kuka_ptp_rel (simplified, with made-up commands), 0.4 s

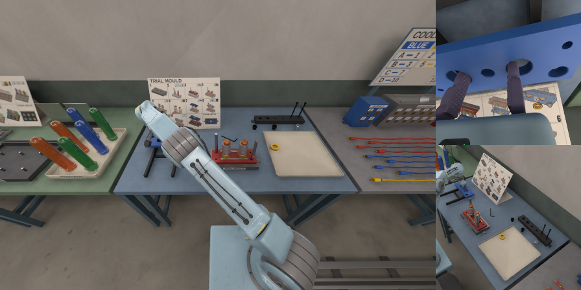R joints -52 62 -20 46 -9 80 15, 582 490 59, 14 1 -99, 0 100 1, 53. Torso joints 429. Base. Head 0 47. Camera 20 185 616, 68 0 -73, 0 -100 0

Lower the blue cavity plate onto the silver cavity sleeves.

PTP_REL {A1 0.01, A2 -0.19, A3 -0.09, A4 -0.48, A5 -0.31, A6 0.83, A7 -0.26}
GRIP(43.6)
